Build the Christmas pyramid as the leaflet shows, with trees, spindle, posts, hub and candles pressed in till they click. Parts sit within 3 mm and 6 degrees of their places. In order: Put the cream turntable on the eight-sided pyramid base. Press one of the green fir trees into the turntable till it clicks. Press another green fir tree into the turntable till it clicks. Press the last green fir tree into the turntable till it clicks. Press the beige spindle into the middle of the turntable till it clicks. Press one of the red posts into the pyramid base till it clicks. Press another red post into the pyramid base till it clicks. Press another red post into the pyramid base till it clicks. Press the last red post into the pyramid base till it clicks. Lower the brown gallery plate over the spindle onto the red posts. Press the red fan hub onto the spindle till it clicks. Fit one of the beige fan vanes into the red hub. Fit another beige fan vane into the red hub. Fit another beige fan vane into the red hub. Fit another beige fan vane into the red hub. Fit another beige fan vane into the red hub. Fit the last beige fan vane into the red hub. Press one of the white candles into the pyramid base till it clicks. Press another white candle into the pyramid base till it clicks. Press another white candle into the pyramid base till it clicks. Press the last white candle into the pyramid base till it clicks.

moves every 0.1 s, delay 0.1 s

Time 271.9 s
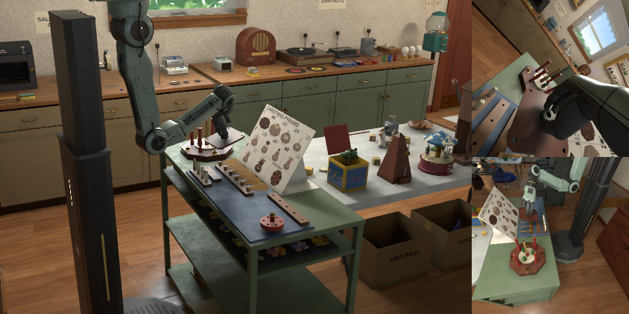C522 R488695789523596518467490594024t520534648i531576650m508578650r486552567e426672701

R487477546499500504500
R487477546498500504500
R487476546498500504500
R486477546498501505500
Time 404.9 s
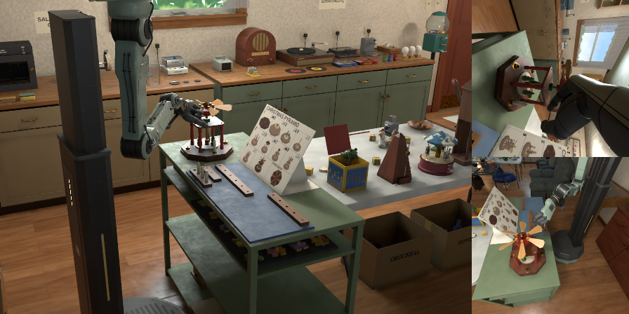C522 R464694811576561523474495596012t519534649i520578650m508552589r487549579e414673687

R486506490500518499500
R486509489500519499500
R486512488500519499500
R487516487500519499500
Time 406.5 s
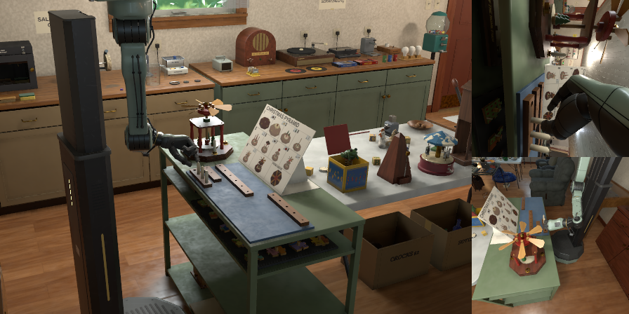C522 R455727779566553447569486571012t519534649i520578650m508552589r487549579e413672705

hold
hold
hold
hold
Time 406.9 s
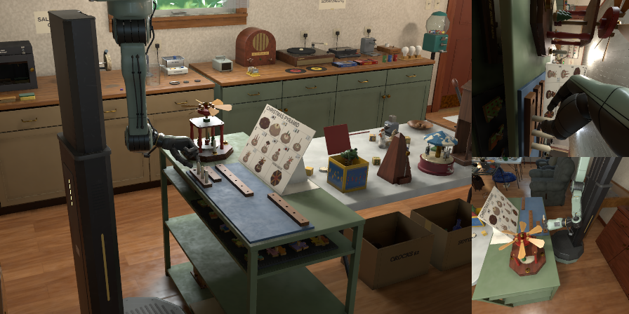C522 R456728778566553447569487571012t519534649i520578650m508552589r487549579e413672704

hold
R502499497
R505500495
R508501492499500499500
R510502490t500502500i500499500
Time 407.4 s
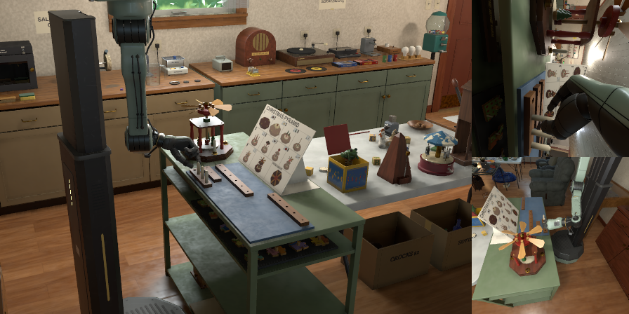C522 R457728777566554447569487571012t519534649i520578650m508552589r487549579e413672703

R509503491t500505500i500496500
R506502494
R503500498t500505500i500495500
Rt500504500i500495500
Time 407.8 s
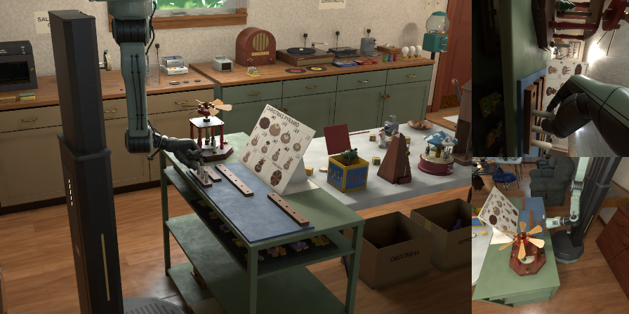C522 R461729774566553446569487571007t519537649i521575650m508552589r487549579e414673700

R500500500t500504500i500495500
Rt500504500i501495500
Rt500501500i500499500
Rt501504498i501495498m500500499
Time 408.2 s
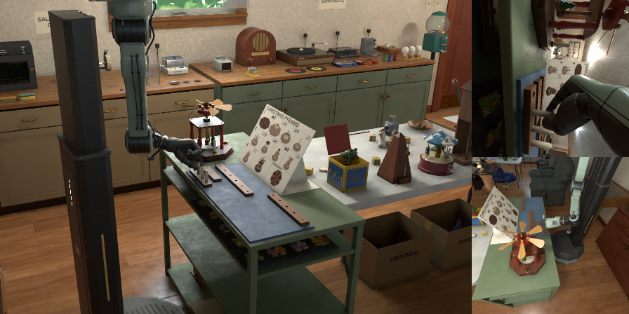C522 R461729774566552446569487571002t519541649i521571651m508552589r487549579e414673699

R500497500t501509497i501491497m501500496r500500497
R500493500t501511496i502489496
R500489500m500500496r500500496
R500486500t501511497m500500496r500500497
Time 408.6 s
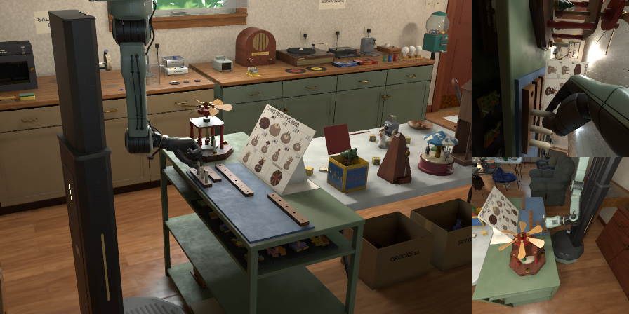C522 R461727774566552446569487571000t519542648i522569650m508552586r487549577e414673699

R500487500m500500496r500500497
R500491500m500500496r500500497
R500495500m500500496r500501497
hold
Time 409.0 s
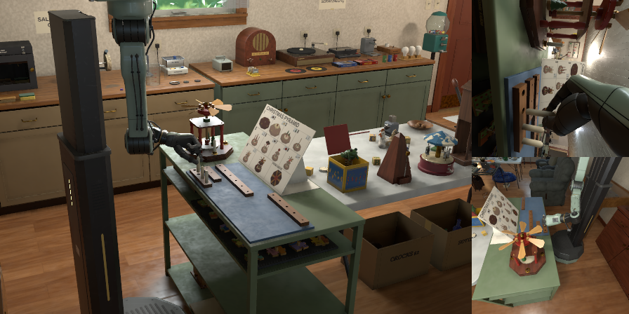C522 R461722774566553446569487571000t520542648i522569650m508552581r487549573e414673698

Rm500500497r500501497
hold
Rm500501498r500501497
R499499505500499500500
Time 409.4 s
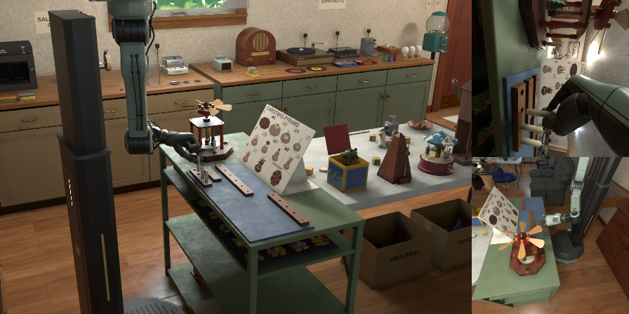C522 R461722774566552446569487571000t520542648i522569650m508553577r487550569e414673698

R496497511500497500500
R492496523500494500500m500501499r499501499
R489496534500491500500
R487496542500489500500
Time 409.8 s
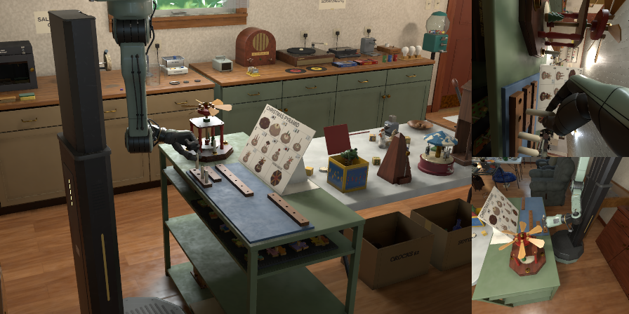C522 R459721781570552451564487576000t520542648i522569650m508554576r486551568e414672700

R485496546500487501500
R485494548501486501500
R485494548501485500500
R486496547501485500500
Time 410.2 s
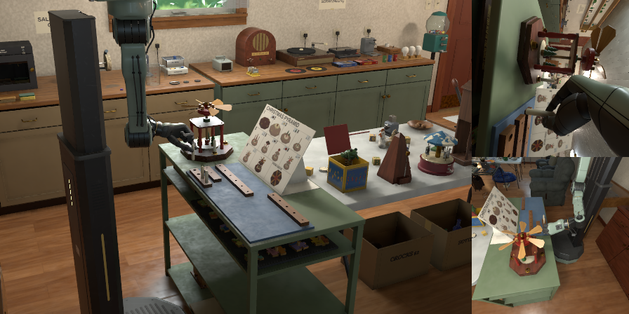C522 R452718802578552465548487587001t520542648i522569650m508554576r486551567e412671710

R486497547501485501500
R486498548501485501500
R486498548501486501500
R487499546501487501500
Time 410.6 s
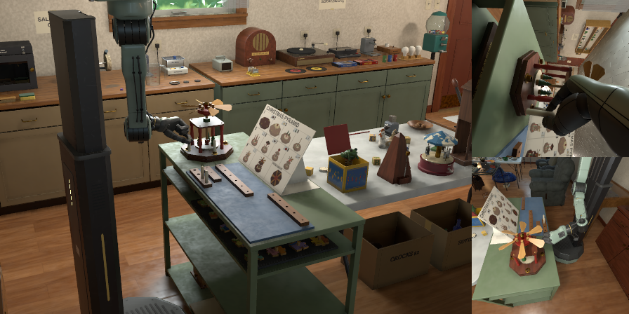C522 R446717824583552483528486595001t520542648i522569650m508554576r486551567e409669720

R489499542501488500500
R492499533501490500500
R496500522501493501500
R503503510
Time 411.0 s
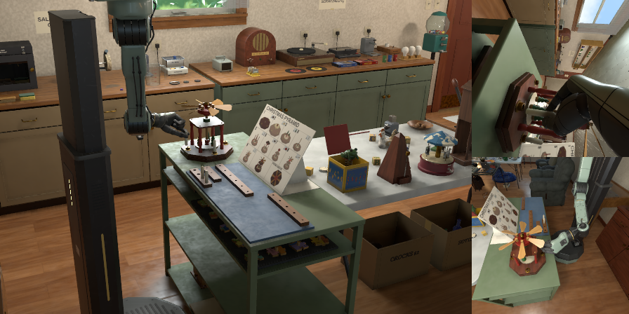C522 R441717841585552496514486598001t520542648i522569650m508554576r486551567e407665731

R507504502500498501500
R506503499
hold
R500500500
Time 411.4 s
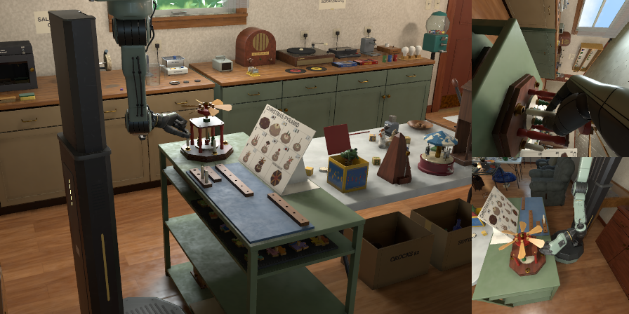C522 R443718842585553498511486598001t520542648i522569650m508554576r486551567e408665732

hold
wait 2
R500501500
R500503500
R499504500501500499500t502510497
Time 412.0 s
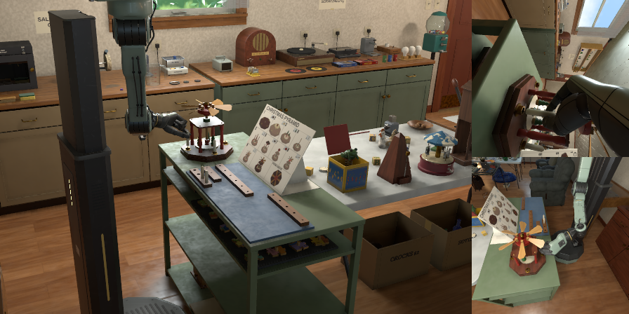C522 R443718842585553498511486598001t520542648i522569650m508554576r486551567e408665732

R500503500
R500502500
R500501500
R500502500
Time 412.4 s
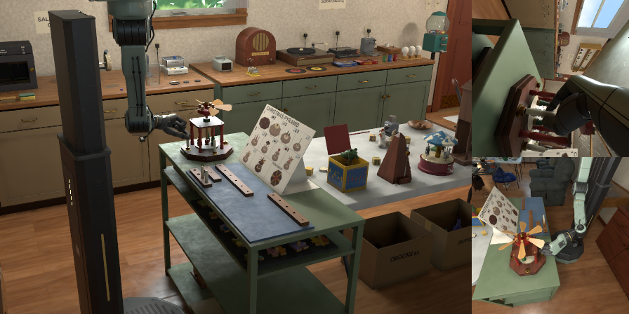C522 R443720843585552498511485598001t520542648i522569650m508554576r486551567e408664732

R500502500
R500502500
R500502500
R500503499
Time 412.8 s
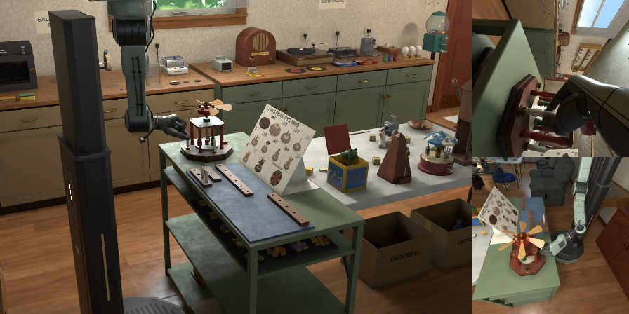C522 R442720843585552498511485598001t520542648i522569650m508554576r486551567e408664733

R500504499
R500505500
R500500500
hold
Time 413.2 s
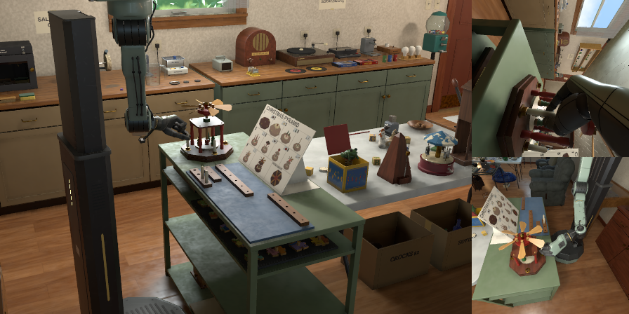C522 R442721843585552499511485598000t518543648i522570650m508554576r486551567e407664733

R501500500
hold
hold
hold
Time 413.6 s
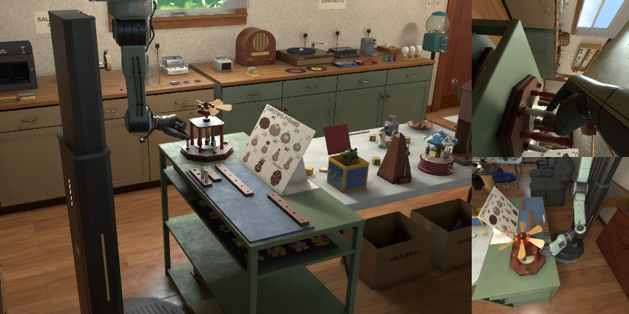C522 R442721843585552498511485598000t519542648i522569650m508554576r486551567e408664733

R500498500
R500496500
R500495500
R500495499
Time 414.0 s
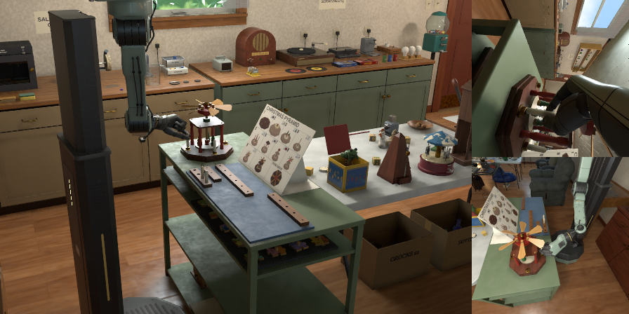C522 R442720843585552498511485598000t520542648i522569650m508554576r486551567e408664732

hold
hold
hold
hold
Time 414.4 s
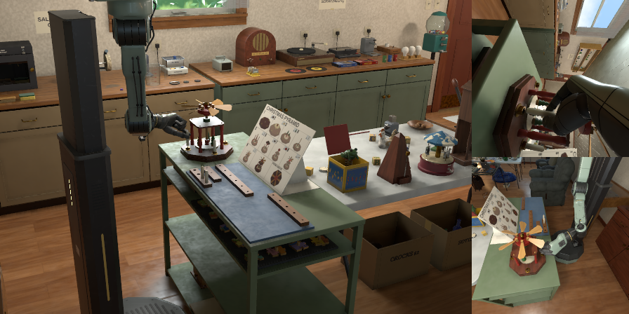C522 R442719842585552498511485598000t520542648i522569650m508554576r486551567e408665732

hold
R500501500498500498500
R498503501495500495500
R497503501496500495500
R498502501498500497500
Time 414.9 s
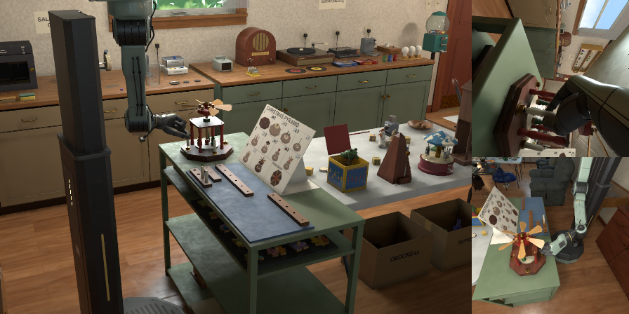C522 R442719842587549497511488599000t520542648i522569650m508554576r486551567e407664734

hold
Rt503510497
R500501499
R500502500
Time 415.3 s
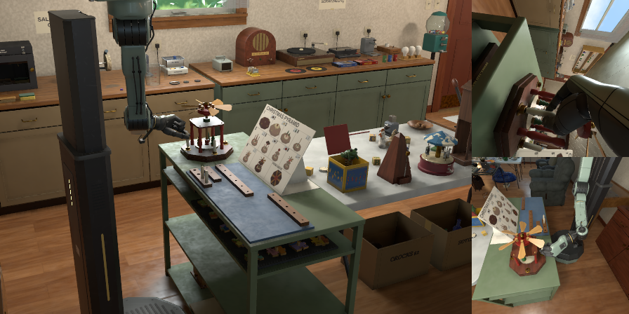C522 R442720843588547496510490599000t520542648i522569650m508554576r486551567e406663735

R500503500
R500502500
R500502500
hold
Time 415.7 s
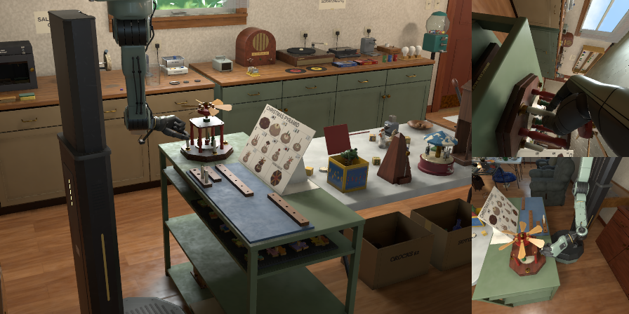C522 R442720843588547496510490599000t521542648i522569650m508554576r486551567e406663735

R500503500
R501505500
R500500500
hold
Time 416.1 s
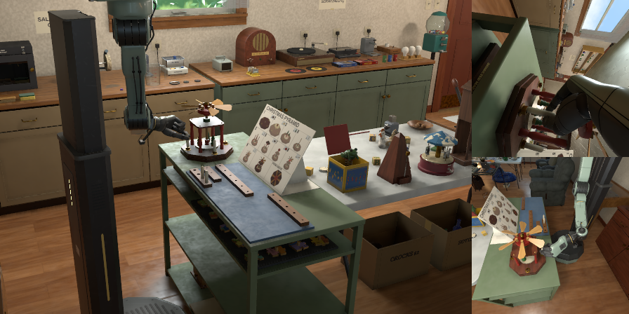C522 R442721843589546496510489599000t520543648i522570650m508554576r486551567e406663736

hold
hold
hold
hold
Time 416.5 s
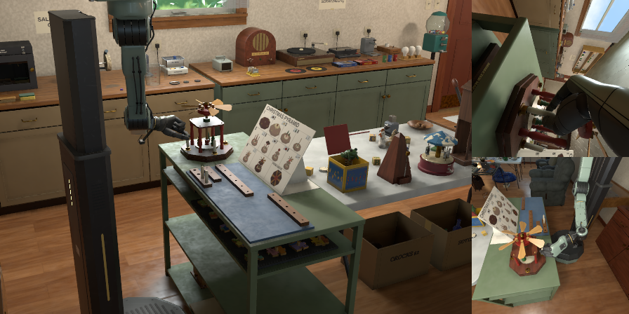C522 R442721843588547496510490599000t520543648i522570650m508554576r486551567e406663736

R501499500
R501497500
R500495500
R500495500
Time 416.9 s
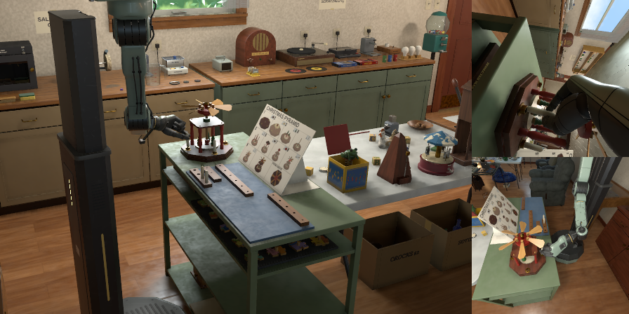C522 R442720843588547496510490599000t521542648i522570650m508554576r486551567e406663735

hold
hold
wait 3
R500500499498500500500
R500501499495500500500
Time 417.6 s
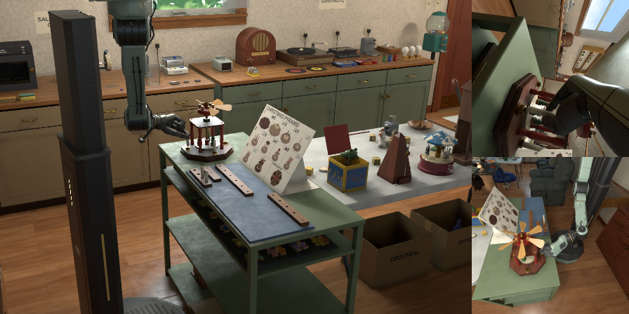C522 R442719843588547496510490599000t521542648i522570650m508554576r486551567e406663735

R501502500495500500500
hold
hold
R500500500
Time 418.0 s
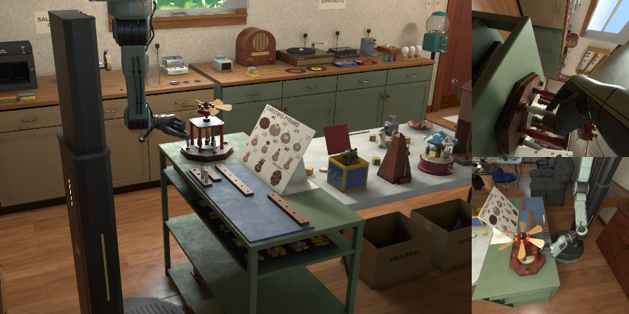C522 R442720842588546493510495599000t521542648i522570650m508554576r486551567e406663736

R500501500t500510497
R500502500
R500502500
R500502500
R500502500
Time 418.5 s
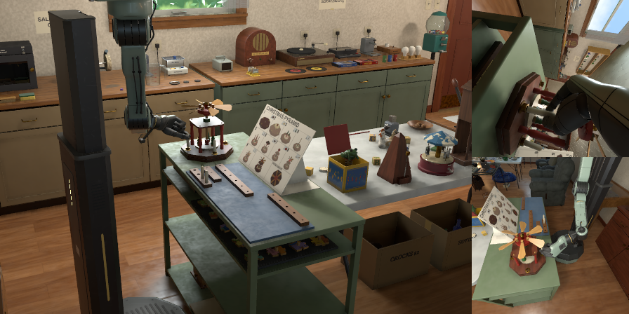C522 R442720842588546493510495599000t520543648i522570650m508554576r486551567e406662736

R500502500
R500502500
R500503500
R500505500
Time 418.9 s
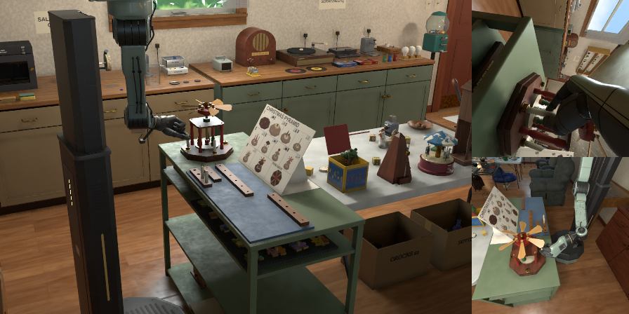C522 R442721843588546493510495599000t519543648i522570650m508554576r486551567e406662737

R500507499t503510498
R501500500
R501496500t502507498
Ri500495498
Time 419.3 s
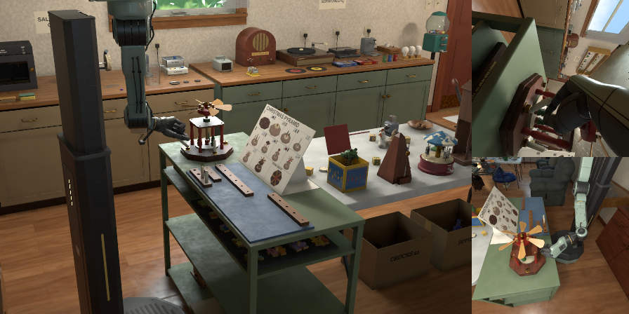C522 R442722843589546493510495599000t520548647i523563648m508554576r486551567e406662737

Rt500504498
Ri501495499
hold
hold
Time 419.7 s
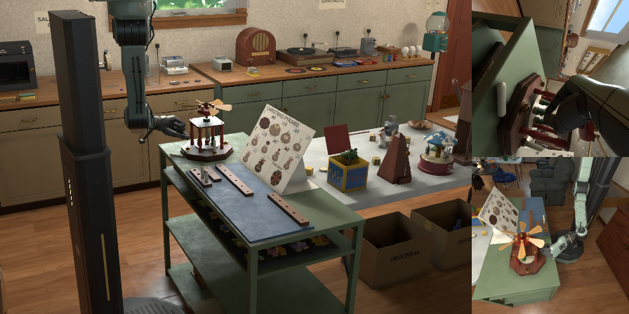C522 R442721843588546493510495599000t520548647i523563648m508554576r486551567e406662737

R500499499t500494502i499506502m500499501r501500501
R500497499t500498502i499503502m500498514r501497513
R500495500t500500502i499501502
R500494500t500503501i500497501
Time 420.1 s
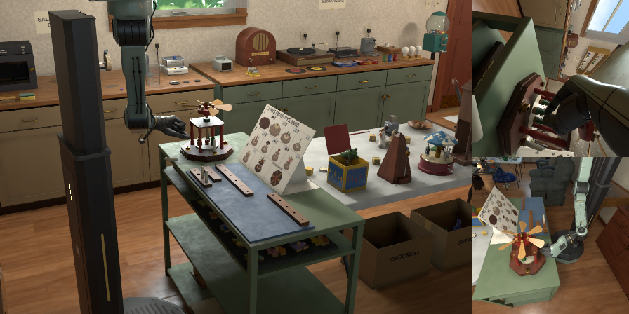C522 R442721842588546493510495599000t520545648i522566650m508553579r487550570e406662736

Rt500505500i501496500
R500499500t500503499i501495499
Rt500508498i501491497m500500498r500500498
Rt501510497i502488496m500499496r500500496
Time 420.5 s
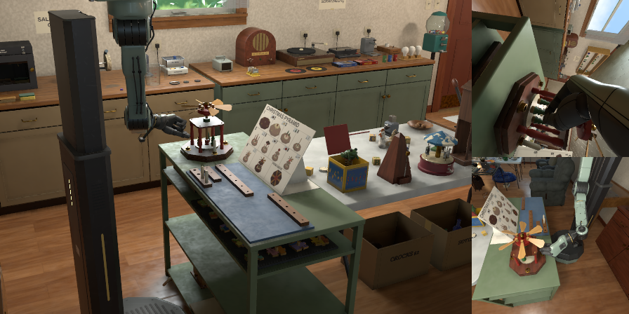C522 R442719842588546493510495599000t520548649i522564651m508552590r487548580e406663736

Rt500504499i500495499
Ri501496499m500500496r500500496
Rm500500496r500500497
Rt500503499i500498499m500501498r500501498
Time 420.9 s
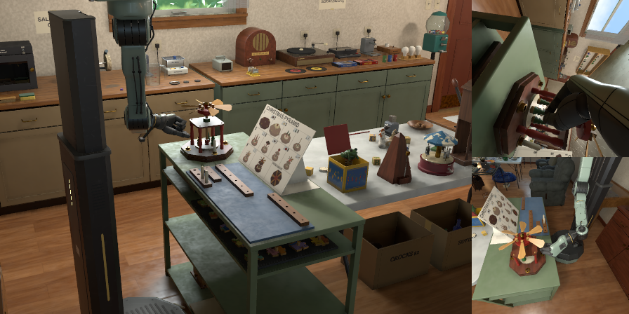C522 R442719843588546493510495599000t519548649i522562650m508552585r487549576e406663736

Ri500497499r500501500
Ri500498500m500501502
Rt500503499i500501500m500500503r500500502
Rt501505498i501498499r500499502
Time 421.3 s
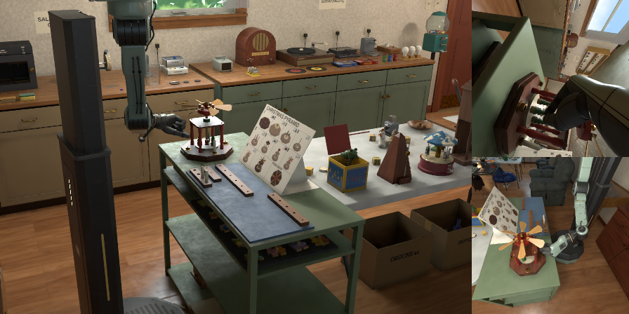C522 R442719843588546493510495599000t519547649i522563650m508553584r487550575e406663736

Rt501505498i501496499m499500500r500500501
R500496499t500502499i500498499m499500500
R498490499499500501500t500494500i499506500m500500502r500500502
R492483497498498504500t500487500i498517501m500500504r500499504
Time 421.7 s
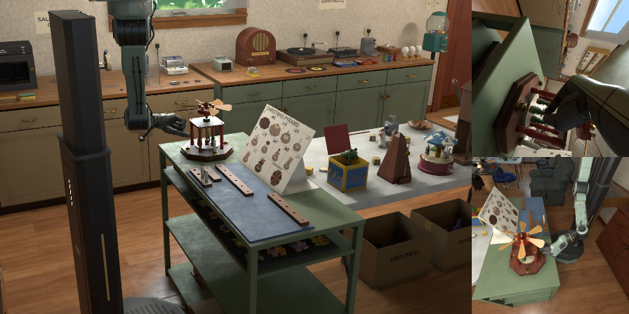C522 R442718842588546493510495599000t519548648i523563651m508552585r487549576e406663735

R484478494496497508500t500486500i498515500
R478476491494497512500m500500502
R473476489493497515500t500496500
R469479487493497516500
